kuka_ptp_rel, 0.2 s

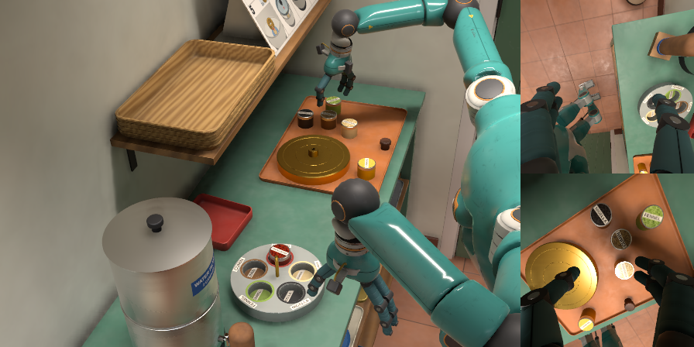R joints 102 111 -72 102 -82 80 -34, 477 -508 143, 14 -10 -99, -63 -78 -1, 78, tips 0 -48 145, 12 47 147, -12 47 146. L joints 122 108 -68 124 -64 100 24, 384 338 227, 0 0 -100, 92 -40 0, 126, tips 0 75 145, 12 -74 147, -12 -74 147. Torso joints 342. Camera 372 1083 1087, 16 -78 -61, -99 -16 -6

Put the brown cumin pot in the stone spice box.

R: PTP_REL {A1 -3.25, A2 0.60, A3 -2.16, A4 -3.59, A5 0.19, A6 -4.73, A7 -3.54}
R: GRIP(78.6)
